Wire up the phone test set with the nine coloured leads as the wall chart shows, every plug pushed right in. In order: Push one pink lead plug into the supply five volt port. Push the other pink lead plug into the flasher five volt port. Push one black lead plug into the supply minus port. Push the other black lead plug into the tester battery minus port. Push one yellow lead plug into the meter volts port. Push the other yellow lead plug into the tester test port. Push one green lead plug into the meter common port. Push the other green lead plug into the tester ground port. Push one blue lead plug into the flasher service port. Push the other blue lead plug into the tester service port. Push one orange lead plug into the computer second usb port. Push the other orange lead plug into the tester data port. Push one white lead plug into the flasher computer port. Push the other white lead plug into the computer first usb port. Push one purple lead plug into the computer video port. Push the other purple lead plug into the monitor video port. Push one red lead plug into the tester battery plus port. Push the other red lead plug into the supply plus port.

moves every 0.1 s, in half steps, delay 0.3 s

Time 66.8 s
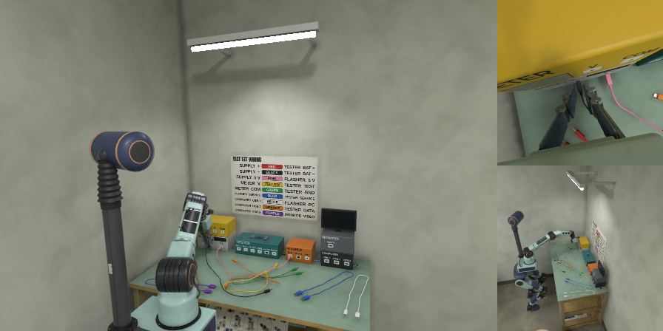C508 R437673673513593535593501463020e443585566

R574498399494518502500
R580504397494518502500
R580502397494518502500
R580502397494518502500
R578500399494518502500
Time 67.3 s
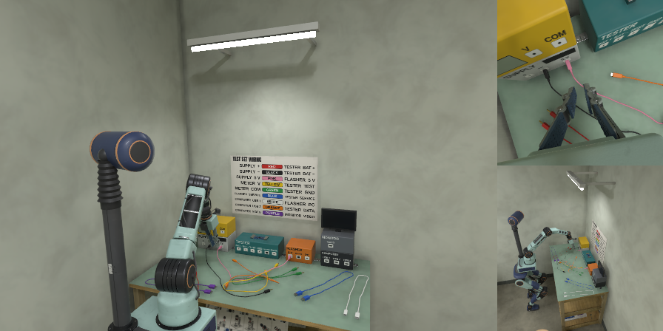C508 R451668650516594531588501452020e450565552

R578500401492518503500
R578502401492518503500
R579502400495518504500
R578500399495518504500e524472443
R580500397494520502500e523476444
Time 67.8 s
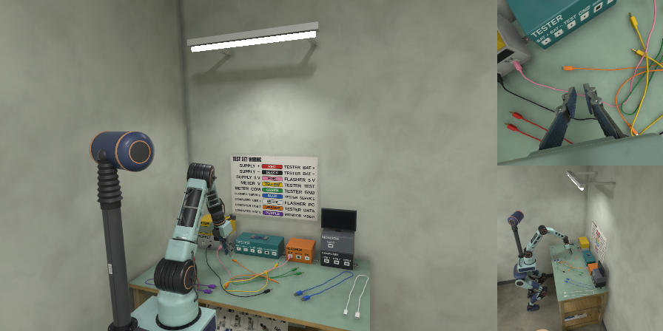C508 R472668623518595524579501438020e456552536

R579500400494518502500
R577502400495518504500
R578500399495518504500
R579500400495518504500
R576504405495518504500
